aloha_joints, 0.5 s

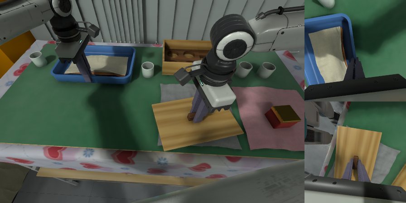R joints 105 53 -109 127 93 -79 -18, 354 -203 55, 0 0 -100, 100 0 0, 18. L joints 90 14 -93 51 91 -88 -68, 607 133 49, 0 1 -100, -96 27 0, 5. Torso joints 398. Base. Head -12 53. Camera 143 -16 459, 58 -13 -80, -22 -98 0
[1.565, 0.240, -1.622, 0.887, 1.593, -1.531, -1.195, 0.04, 1.828, 0.932, -1.894, 2.224, 1.623, -1.387, -0.306, 0.14, 0.398, 0.000, 0.000, 0.000, -0.217, 0.930]

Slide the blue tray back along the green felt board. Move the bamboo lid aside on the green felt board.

[1.594, 0.393, -1.661, 1.183, 1.621, -1.507, -1.040, 0.04, 1.883, 0.884, -1.863, 2.203, 1.704, -1.418, -0.280, 0.10, 0.397, 0.000, 0.000, 0.000, -0.217, 0.930]
